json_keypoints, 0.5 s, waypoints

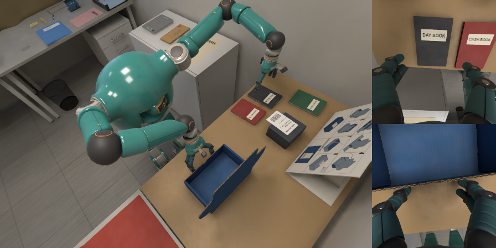R 467 -9 847, 33 -3 -94, -11 -99 -1, 93, tips 0 -56 145, 12 54 147, -12 54 147. L 412 498 906, 0 0 -100, 3 -100 0, 117, tips 0 68 146, 12 -66 147, -12 -66 147. Base. Camera 745 -208 1678, -48 28 -83, 67 73 -14
{"right": {"points": [427.9, -5.6, 959.8, 473.2, 47.1, 847.0, 461.4, -64.8, 846.0], "thumb": [0.0, -55.7, 145.3], "index": [11.5, 54.3, 146.6], "middle": [-11.5, 53.6, 146.7]}, "left": {"points": [412.3, 498.5, 1026.1, 413.9, 429.7, 906.3, 410.4, 566.5, 906.0], "thumb": [0.0, 67.6, 145.6], "index": [11.5, -66.3, 146.7], "middle": [-11.5, -66.4, 146.6]}, "base": [0.0, 0.0, 0.000]}

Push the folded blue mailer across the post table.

{"right": {"points": [428.7, -5.6, 959.3, 473.9, 47.0, 846.5, 462.2, -64.7, 845.6], "thumb": [0.0, -54.7, 145.3], "index": [11.5, 54.0, 146.7], "middle": [-11.5, 54.0, 146.7]}, "left": {"points": [413.1, 498.5, 1025.7, 414.7, 429.4, 905.9, 411.1, 566.9, 905.5], "index": [11.5, -66.2, 146.5], "middle": [-11.5, -65.9, 146.4]}, "base": [16.9, 0.0, 0.000]}
